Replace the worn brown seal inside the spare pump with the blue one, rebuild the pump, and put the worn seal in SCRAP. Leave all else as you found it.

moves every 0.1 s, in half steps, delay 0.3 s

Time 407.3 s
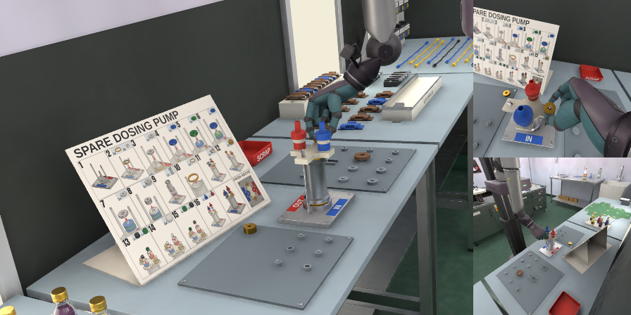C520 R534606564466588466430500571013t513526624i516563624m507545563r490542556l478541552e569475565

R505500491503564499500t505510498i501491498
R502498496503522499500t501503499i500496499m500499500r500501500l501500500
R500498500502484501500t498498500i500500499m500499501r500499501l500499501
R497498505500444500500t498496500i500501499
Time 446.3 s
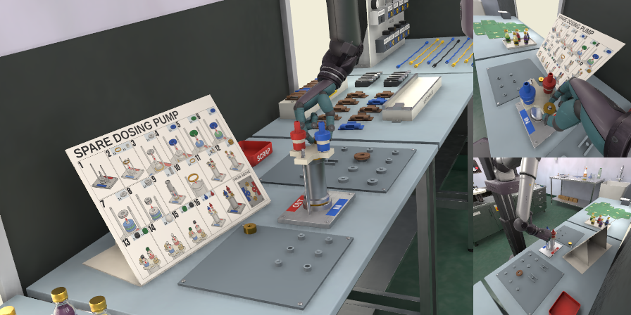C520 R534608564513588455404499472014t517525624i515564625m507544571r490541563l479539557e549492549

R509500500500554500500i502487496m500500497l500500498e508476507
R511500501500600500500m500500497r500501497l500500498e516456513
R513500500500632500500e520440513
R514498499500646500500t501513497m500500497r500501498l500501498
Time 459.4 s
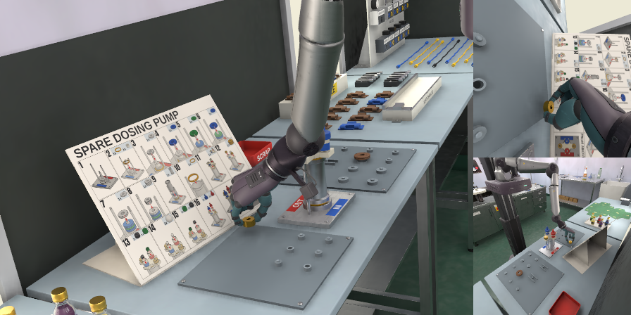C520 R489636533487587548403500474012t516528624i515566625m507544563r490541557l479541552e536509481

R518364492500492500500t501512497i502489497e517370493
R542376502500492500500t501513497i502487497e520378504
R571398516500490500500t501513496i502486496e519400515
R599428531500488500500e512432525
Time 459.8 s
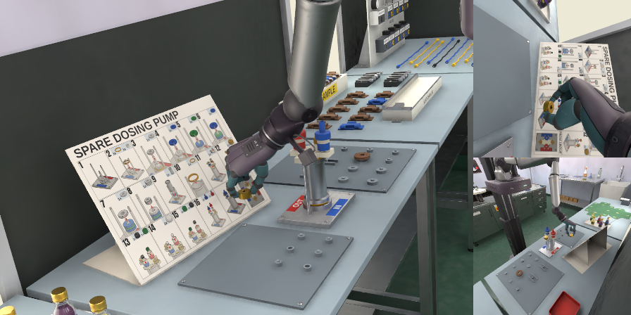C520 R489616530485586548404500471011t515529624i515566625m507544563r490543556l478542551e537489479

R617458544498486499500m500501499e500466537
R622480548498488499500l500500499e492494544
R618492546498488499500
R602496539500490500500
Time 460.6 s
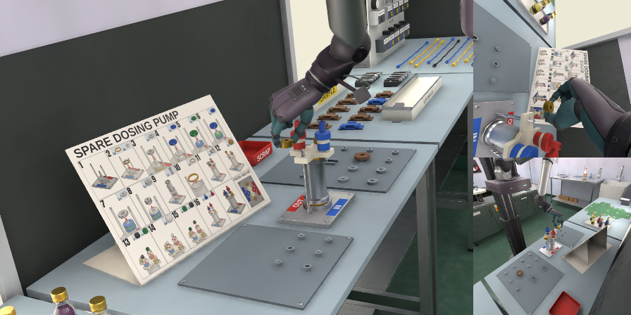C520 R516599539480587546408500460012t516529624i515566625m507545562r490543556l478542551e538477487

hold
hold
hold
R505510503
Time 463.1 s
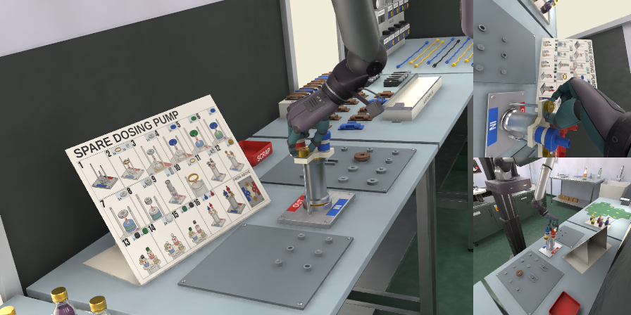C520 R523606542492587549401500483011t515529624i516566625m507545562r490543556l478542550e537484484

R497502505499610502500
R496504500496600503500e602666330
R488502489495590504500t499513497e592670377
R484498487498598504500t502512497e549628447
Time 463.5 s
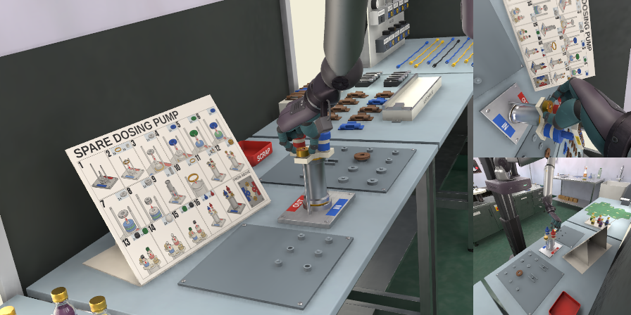C520 R523606544525585546412500548009t516530624i516563625m507545562r490543556l478542550e546491457

R487498495502618501500t505511497e498588517
R488496500504618500500t507507498i501493498e470558552
R487494502504592500500t508504499i501495499e465538556
R488494500504550500500t504503500i500497500e479520534
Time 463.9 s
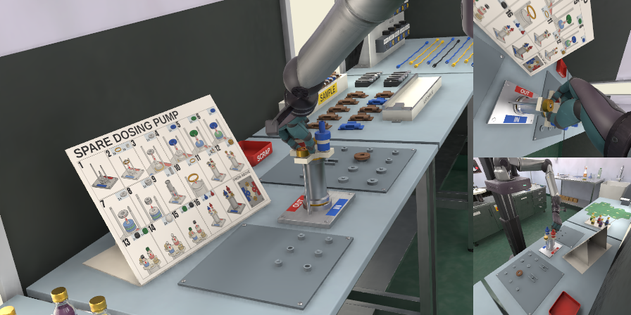C520 R524607543541587527443502582006t510533623i515563624m507545562r490543556l478542550e555510444

R490494497502504501500t500502500i500499500
R494496494500462500500t499500500i500501500
R498496492499422502500t500498499i500502499
R503496490499396502500t501497499i500502499e533446448
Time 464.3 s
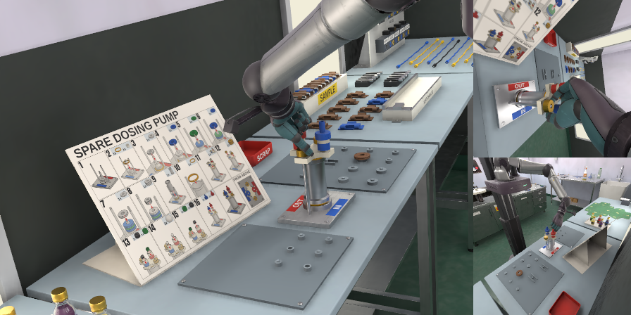C520 R523607543550586507486500599010t510531624i515565625m507545562r490543556l478542550e551517451

R508496493500386500500e509412475
R514496496503386499500t501499500i501501500
R514494499504388500500e439362583
R511494497504382502500t501498500i501499500m500500501r500500501l500500501e427384622
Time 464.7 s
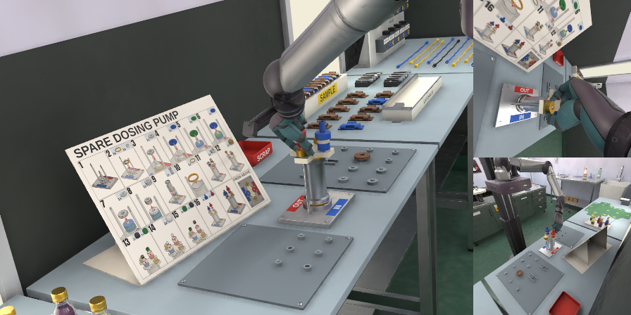C520 R522607542541587528442501581015t510527623i515569625m507545562r490543556l478542550e555509444

R509496491499374502500t505499501i500501501m500498508r500497505l500498503e431428631
R508500486496364503500t505503501i499497501m499498512r500497510l501497509e438484626
R512502486495358502500e447536614
R517504486493380501500t501501500i500497499e461558588
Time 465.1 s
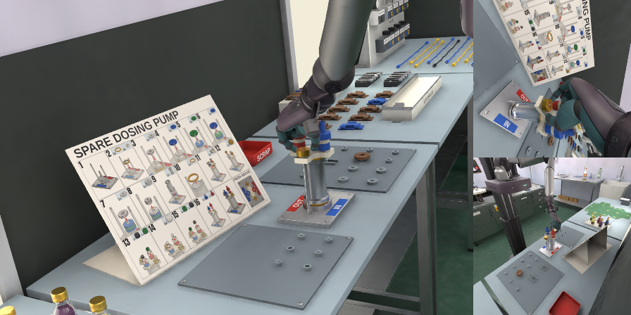C520 R523606544516585550405500530016t512526624i516569625m507544565r490542558l478541552e545491459

R516504491492422498500t501506498i501494498m500501500r500501500l501500500
R513504493494466499500t501511497i501490497m500500497r500500497l501500497
R506502497496498500500t502512497i502488497
R499500497497540501500m500500497r500500497l501500497
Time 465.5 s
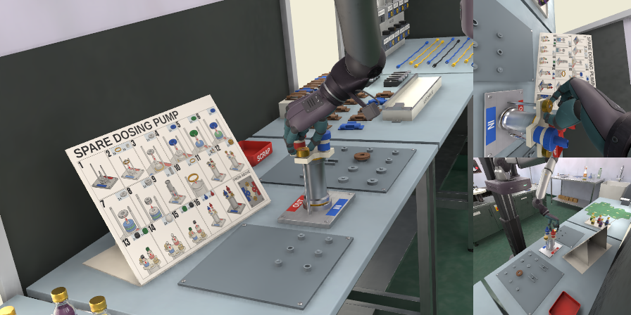C520 R523606542482586548407500464013t514527624i515567625m506543574r490540566l479539559e538497473

R494500499500588500500t503512497i502486496m500500497r500500497l501501498
R491498500500620500500m500500497r500500497l500501498e540446415
R494500499500632500500t502513497i501488497m500500497r500500497l500500498
R496500500497630501500i501490497m500500497r500501497l500500498
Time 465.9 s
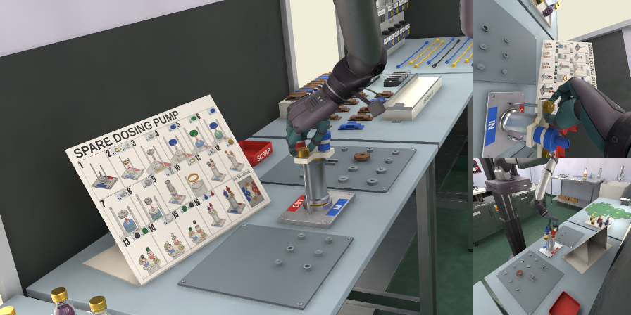C520 R522606543488586549403500477011t514528624i516565625m506544570r490540562l479539555e539494472

R496502498497624501500t501515496m500500497l500501498
R496504495495616502500e581622373
R490504490495612502500t501514496i501491498m500500497r500501498l500501499e563628414
R488500493498622504500t503513497m500501498l500501499e520602479
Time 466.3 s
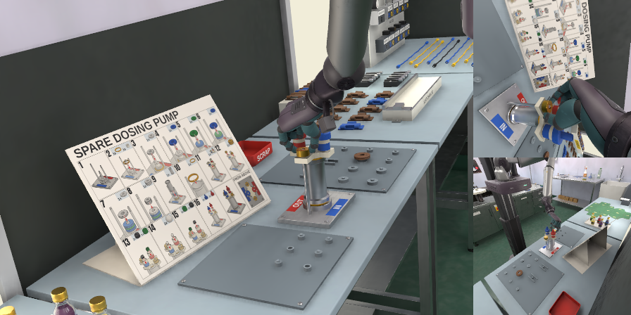C520 R523606544524585546411500546008t515529624i516562624m506544566r490540558l479540553e547493455

R488498498502632501500t506512497r500501499l500501499e480576537
R490496501504612500500t507511497m500501499r499501499e465548556
R490496501504576500500t506508498i501493498e472532546
R492496498502528501500t502503499i500497499r500500499
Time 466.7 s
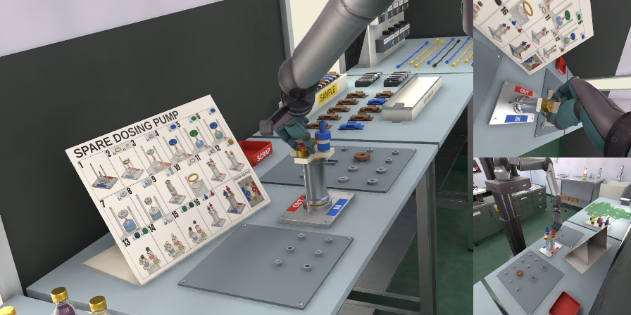C520 R523607543543587524449502586008t511531623i515563625m506544563r490541557l478541552e553507446

R493496496502486501500t500500499i500501500m500499501r501499500
R495498493499442502500t500498500i500503500
R500498488499406502500t501497500i500505500e539464441
R505498487499386502500i500503500
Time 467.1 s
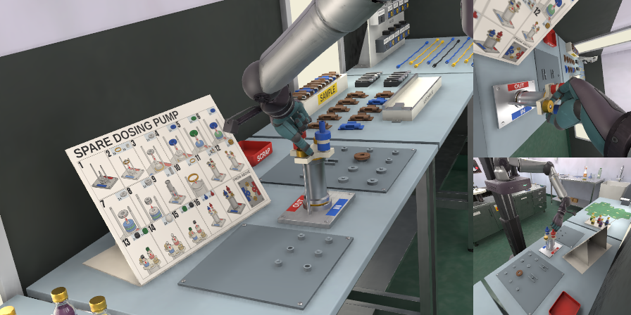C520 R523607543550586509483500599011t509529623i515564625m506545563r490541556l478542551e550513452

R511496492502380501500
R514494496502380501500t501499500r500500501l500499501
R513494498502378501500e443400587
R508496493501374503500t502498501i500501500m500500505r499500503l501498503e440438602
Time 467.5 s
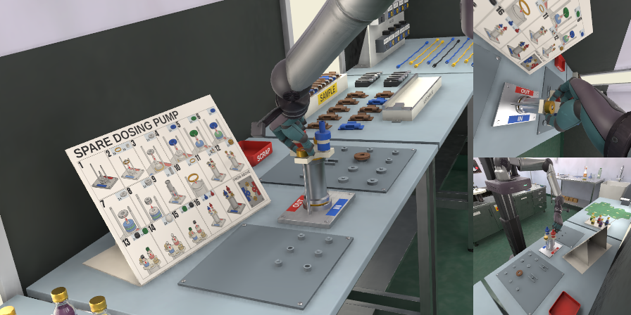C520 R522607542538587533434501575015t510526623i515568625m506544564r491541556l478542551e553504446

R510500490499366502500t504503501i500496500m500500511r499499509l501498508
R514502487496358503500
R517502489495374502500t503504500
R518502492494412499500t501504499i500497499m500500501r500500501l500500501
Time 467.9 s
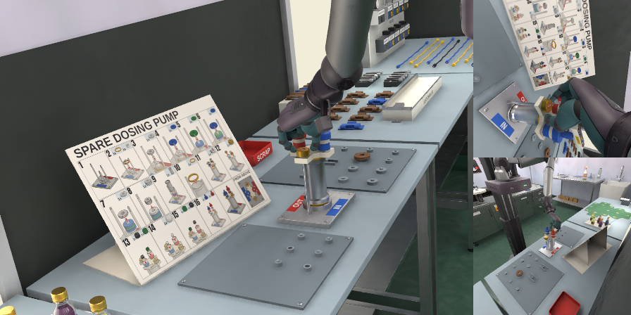C520 R522606544508585552401500515016t512525624i515568625m506543569r490540561l479539555e544493460

R513502493494456499500t501509498i501492498m500500497r500501498l500501498
R506502497496492500500t502514496i503486496r500500497l501500497e498512504
R499500497497532501500t502511497m500500497r500500497l501500497
R494500499500580500500t502512497i502486496m500500497r500500497l501501497
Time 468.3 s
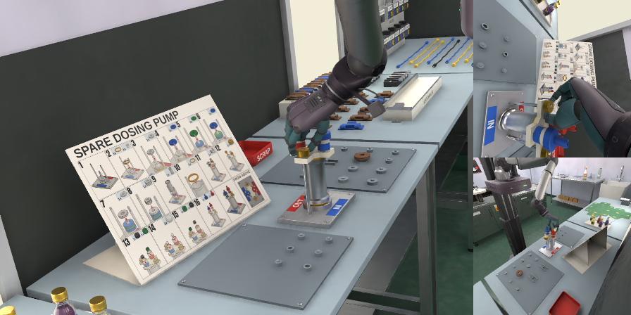C520 R523606542480586547408500461012t514528624i515567625m507544573r490540565l479539559e539500471

R491500500500616500500m500500497r500500497l501500498
R493500501500632500500t503513497m500500497r500500497l500500498e549456406
R495500502497634501500t502514496i501489497m500500497r500500497l500500498
R495502502497630501500
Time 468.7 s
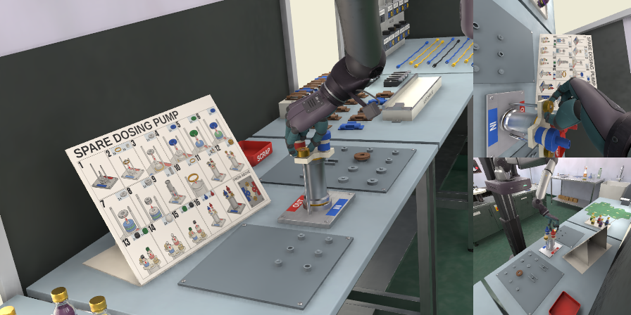C520 R522606543495586551400500491011t514528624i516564625m507544569r490540561l479540555e541494466

R496504500496624503500m500500497r500501498l500501498e570602392
R490504492496622503500e549606431
R489502494497632501500e508586493
R490498501502636501500t505512497m500501498r500501498l500501499e473562545
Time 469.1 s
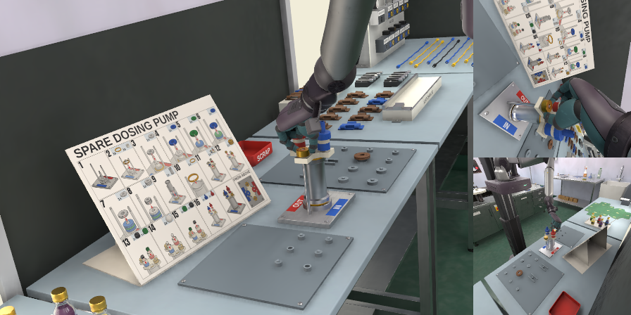C520 R523606544526586544414500551010t515528624i515562624m507544566r490540559l479540553e548494454

R492496502503610499500
R493496501504574500500
R494496499502540501500t508513497r499502499
hold
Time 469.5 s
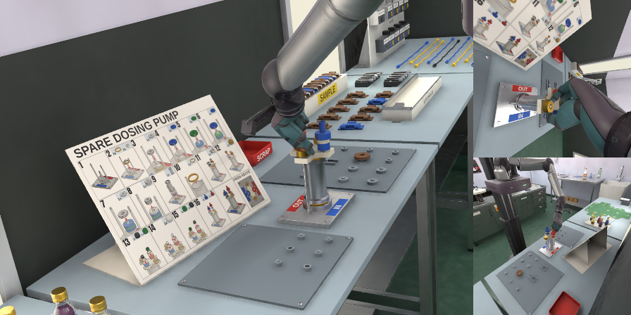C520 R523607543547587515468501595009t511529623i515562624m507544563r490541557l478541552e551508449

R492498498
hold
hold
R492498498499498502500t507510498i501492498
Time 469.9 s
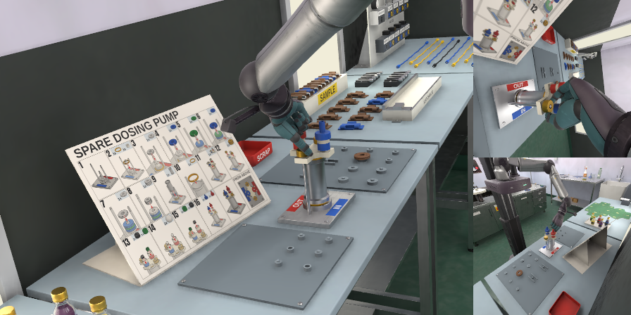C520 R523607543550586505491500600009t512530624i515563625m507545563r490543556l478542551e547511455

R493498496499482502500t503505499i500496499
R492498493499462502500t500500499i500501500
R496498491499428502500t500498500i500502500
R500500488499398502500t501496500i500503500e541466438
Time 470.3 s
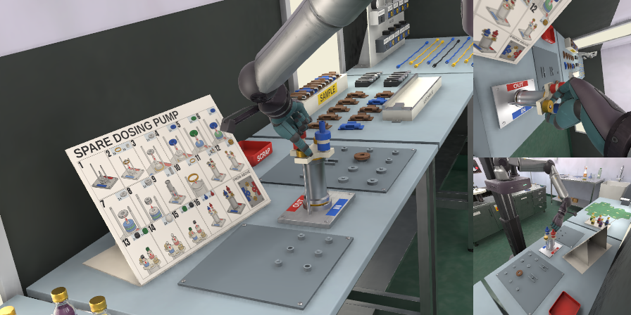C520 R523607543550586506489500599010t512529624i515563625m507545563r490543556l478542551e547511455

R508498489502380501500
R512496491502374501500
R513494493502372501500
R512496495501370503500m500499502r500499502l500500502e454436568
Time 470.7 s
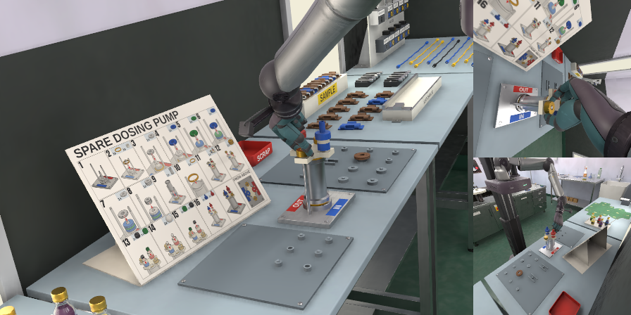C520 R522607542542587527444501583016t512525624i515567625m507545563r490543556l478542551e552506447

R513498493499368502500t503503501i500498501m499499511r501497510l501498508e452480576
R514500492497362501500t503504501i500497501
R516502491496360500500t502501500i500499500r500499507
R518502492495388502500t502506498i501494498r500500501e465576568
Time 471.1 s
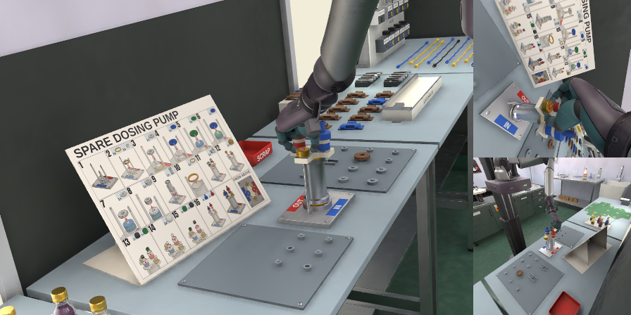C520 R522606544514585550404500526015t513525624i515567625m507543567r490541559l478541554e547495454

R515502492493430501500t501504500i500498500m500500501r500500501e481558544
R512502495495474502500t500503500i500496499
R505500496497504501500t501507498i502489497m500500498r500500499l500500499
R498500499500548500500t502511497i503484496m500500497r500500497l500500497
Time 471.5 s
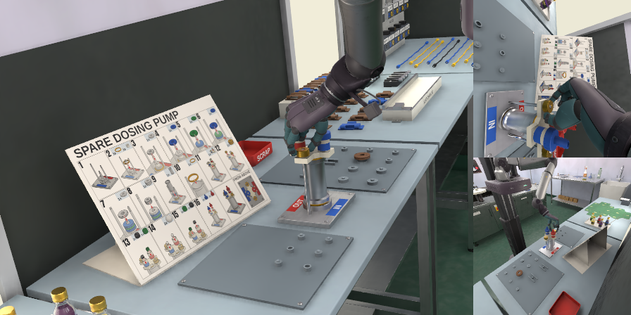C520 R523606542481586548407500463012t515528624i515567626m506544574r490540566l479539559e541505465

R493500501500592500500i502484496m500500497e524430452
R491500500500622500500t503513497m500500497r500500497l501500497
R493500501500636500500m500500497r500500497
R495500502497638501500t501513497i502489497m500500497l501501498
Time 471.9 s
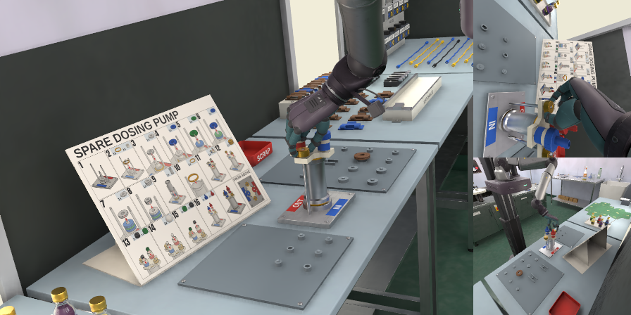C520 R522607542489586550402500479011t514528624i516565626m506544571r490540563l479540557e542501463

R496502500496636500500t500511497i501492497m500500497r500500497l500500498
R495504497495632502500t500509498i501495498m500500497l500500498e542576439
R494502499497636501500t500508498i500496499m500500497r500501497l500500498e514576483
R495500504500642500500t502512497i501492498m500500497
